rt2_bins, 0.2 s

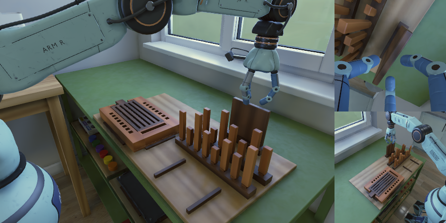R 628 -170 182, -9 0 -100, 100 -1 -9, 40, tips 0 -28 147, 24 14 147, -24 14 147. Base. Camera 72 -510 466, 51 72 -47, 81 -58 -2

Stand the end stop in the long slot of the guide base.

0 129 128 124 128 128 128 183 128 128 128 128 128 128 128 128 128 128 128 128
